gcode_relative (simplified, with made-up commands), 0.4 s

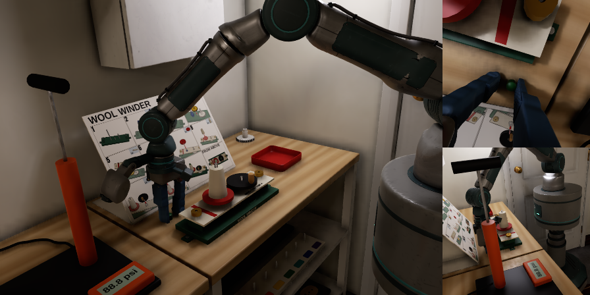R 559 410 12, 0 5 -100, -5 100 5, 32. Base. Camera -129 870 517, 66 -65 -37, -71 -70 -6

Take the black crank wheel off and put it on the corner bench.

G91 G1 X-0.3 Y2.0 Z5.5 A0.0 B0.0 C0.0 S32.1
